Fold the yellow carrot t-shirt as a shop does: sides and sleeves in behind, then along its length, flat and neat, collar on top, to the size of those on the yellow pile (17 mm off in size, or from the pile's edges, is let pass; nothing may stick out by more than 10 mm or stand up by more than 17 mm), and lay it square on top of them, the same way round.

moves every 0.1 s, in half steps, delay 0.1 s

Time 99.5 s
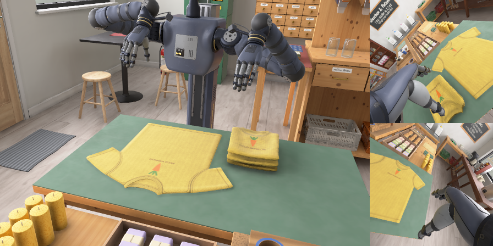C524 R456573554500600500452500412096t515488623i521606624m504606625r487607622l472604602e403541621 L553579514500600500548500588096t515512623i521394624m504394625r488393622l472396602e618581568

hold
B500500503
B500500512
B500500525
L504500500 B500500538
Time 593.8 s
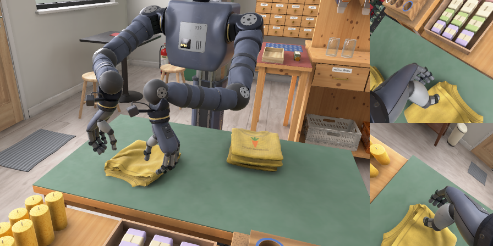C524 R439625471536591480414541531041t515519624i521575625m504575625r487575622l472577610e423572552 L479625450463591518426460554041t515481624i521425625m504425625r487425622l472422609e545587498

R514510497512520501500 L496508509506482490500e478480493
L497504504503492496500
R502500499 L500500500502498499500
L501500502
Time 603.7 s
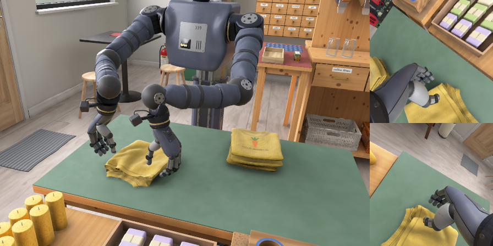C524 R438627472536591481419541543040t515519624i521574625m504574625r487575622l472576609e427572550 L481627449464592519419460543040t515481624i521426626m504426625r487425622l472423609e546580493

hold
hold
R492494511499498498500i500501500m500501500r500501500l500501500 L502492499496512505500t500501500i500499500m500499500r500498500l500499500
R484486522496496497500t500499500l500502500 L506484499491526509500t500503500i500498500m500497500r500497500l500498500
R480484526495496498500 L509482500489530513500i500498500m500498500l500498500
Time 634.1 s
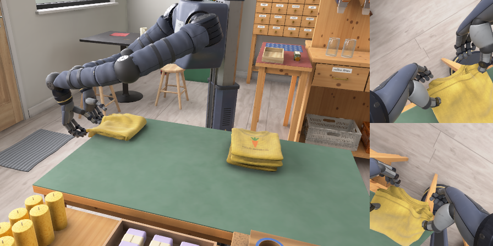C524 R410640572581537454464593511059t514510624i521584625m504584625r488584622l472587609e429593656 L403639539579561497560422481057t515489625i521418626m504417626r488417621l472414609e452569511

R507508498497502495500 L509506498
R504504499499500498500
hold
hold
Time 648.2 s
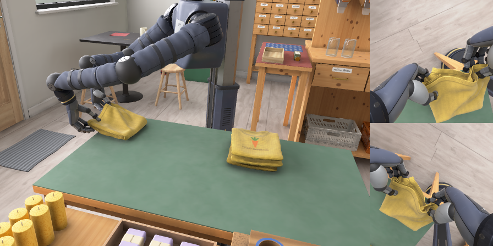C524 R420629567579539453462592512000t515544622i526556625m504558624r488552622l472554609e429593659 L411635540587549505549414485024t515473624i521434625m504433625r487434622l472431609e454569508

L498504501t501486497i500507498m500502499r500505500l500505500
L498504501t500497500i500504500m500504500
L498504501m500503501r500504500l500504500
L496504501t500502502i500502501m500504501
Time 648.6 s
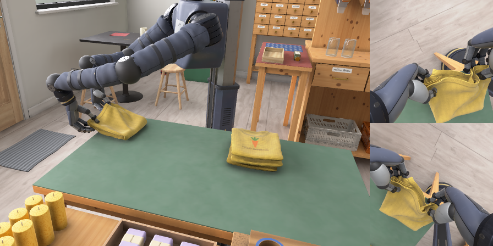C524 R420629567579539453462592512000t515544622i526556625m504558624r488552622l472554609e429593659 L411635540587549505549414485012t515465623i521440625m504437625r487439622l472437609e453569509

L498504501t500499501i500503500m500505500
Lt500497501
Lt501488497i500507498m500504499r500505500l500505500
L500500500t502476490i500514495m500507497r500506500l500506500
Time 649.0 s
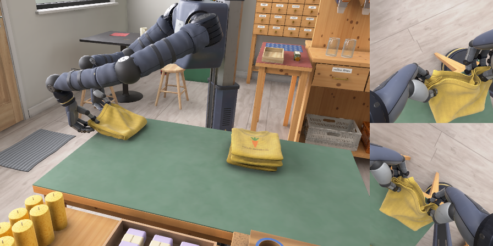C524 R420629567579539453462592512000t515544622i526556625m504558624r488552622l472554609e429593659 L410636540587549505549414485009t515466625i521442625m504442625r487442622l473440609e453569510

Lt504466482i499520491m501510495r500506500l500506500
L498502499
Li498519492
hold
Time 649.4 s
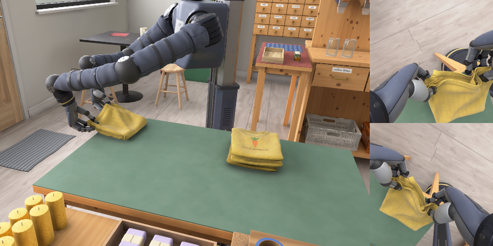C524 R420629567579539453462592512000t515544622i526556625m504558624r488552622l472554609e429593659 L410636540587549505549414485003t515461623i521443625m505444624r487448622l472447609e453569510

Li500521491m500509496
hold
Lt505468483r500501500
Li498521491m500510496l500501500
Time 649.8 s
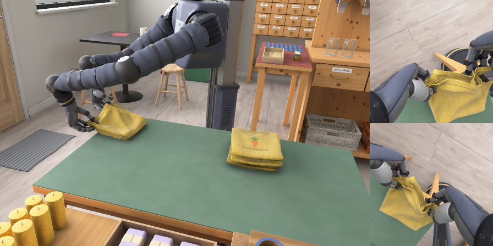C524 R420629567579539453462592512000t515544622i526556625m504558624r488552622l472554609e429593659 L410636540587549505549414485003t516461623i522443625m504444624r487449622l472447609e453570510

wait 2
R502496501501500504500 L502492501501500502500r500501500
R502494501502500509500 L504486499503500505500t503467483i496521491
R502492501503500511500 L505482497503500505500
R502492501503500511500 L505478497503500505500m501510496l500501500
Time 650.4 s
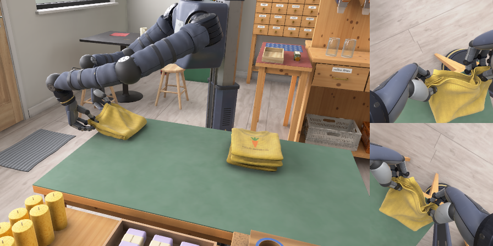C524 R420628568578542454459590513000t515544622i526556625m504558624r488552622l472554609e429593659 L410635540586551506551415484002t517461623i525444626m504444625r487450622l472448609e454569508

R502490501505500512500 L503476497502500507500m501511495r500501499
R502486501505500514500 L503474497504500509500t504468483i491517492
R504482499506500518500 L507468496505498512500m501512495
R506480500507500520500 L509464496505498512500e522480458
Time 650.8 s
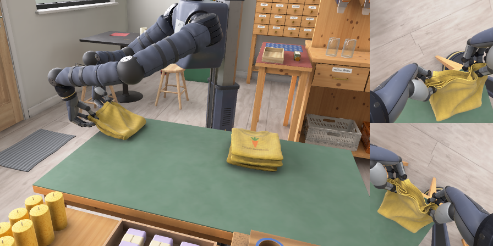C524 R421627568574549455452586515000t515544622i526556625m504558625r488552622l472554609e428592660 L411631539584554506554418483000t516460623i529447625m504443626r487451622l472449609e456567502

R506478500506500522500 L508462494505498512500
R506474500506498522500 L508460494505498514500t504468483l500501500
R509472498508498523500 L507460496507498519500
R511470497508500525500 L510460494511500522500t504468483r500501500
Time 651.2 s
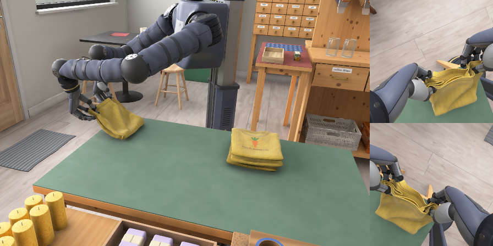C524 R421622568564564458437575519000t515545622i526556625m504558625r488552622l472554609e426589660 L412622538577563510564425481000t516459623i529447625m504443626r487451621l472449609e462563493

R511466497508500525500 L512462493511500522500
R511466497508500523500m500490496 L512464495509498521500
R509468496507500520500 L509468496509498519500
R509470496506500516500e484476483 L507472496508498517500
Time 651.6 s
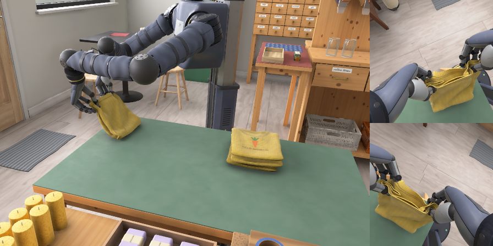C524 R423615567551577462424561524000t515545621i526556625m504558625r488552622l472554609e423585657 L414614537565574515575438477000t516458623i529447625m504443626r487451621l472450609e470561484

R507474496505500514500r500499500l500499500e483472487 L505476495507498514500
R507476498503500513500e484472490 L505480497505500512500
R507478498503500511500e486474490 L505484497505500512500i490518492
R506482500504498509500e486476490 L505486497504498509500
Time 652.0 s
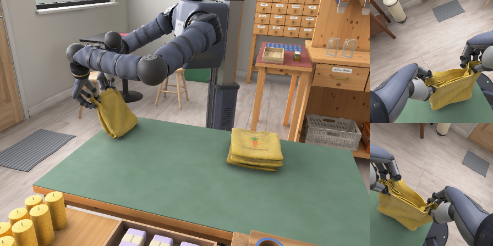C524 R424610567542583465419552526000t515545621i526556625m503559625r488552622l472554609e420580654 L415610537557580519581448475000t516458623i529447625m504443626r487451621l472450609e476560479

R502490499e491484494 L502492499503500505500m501513494
Li493520491
hold
Li495521490
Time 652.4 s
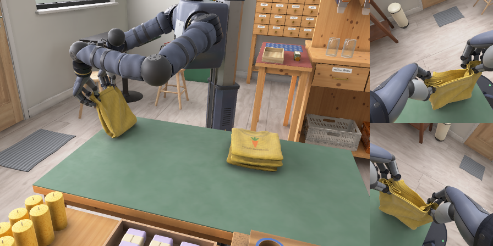C524 R425607566538586467416547526000t515545621i526556625m503559625r488552622l472553609e418576653 L416608536553582521584453474000t514458623i525445626m505443626r487451621l472450609e479560477

hold
hold
hold
Lt507468483
hold
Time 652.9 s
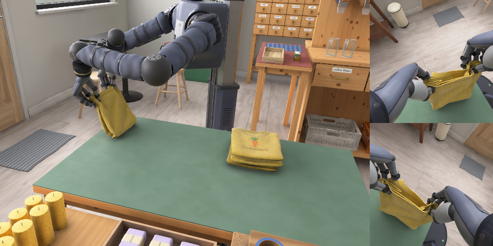C524 R425608566538586467416547526000t515545621i526556625m503559625r488552622l472553609e418577653 L416608536553582521584453473000t513458623i520444626m505443626r487451621l472450609e479560477

hold
hold
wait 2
R500496500501500502500e494488498 L500496500499498502500
R502492501e490480499 L502490501
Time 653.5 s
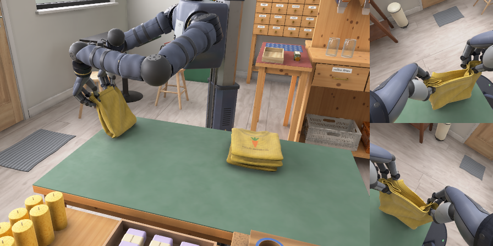C524 R425608566538586467416547526000t515545621i526556625m503559625r488552622l472553609e418577653 L416608536553582521584453474000t513458623i520444626m505443626r487451621l472450609e479560477

R502488501501500504500e490478499 L502488501501498504500
R500486500501500504500e490476499 L500488500
R500484500501498504500e488474499 L501486498503500505500
R499484502501498504500e488472499 L502482501503498505500
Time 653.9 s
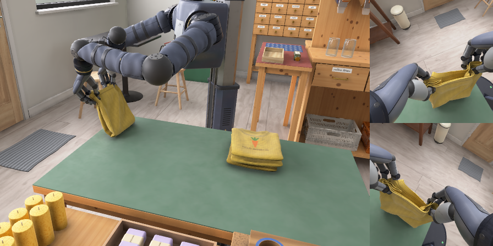C524 R425605566535588467414544526000t515545621i526556625m503559625r488552622l472553609e416572652 L416605537550584522586455474000t513458623i520444626m505443626r487451621l472450609e480559477

R499480502502498507500m502489495e488470497 L502480501502498507500
R500476500502496509500e489468495 L500476500502498509500
R502474501502496509500e489466493 L502474501502496509500
R499472502504498509500e488458493 L502472501504496509500
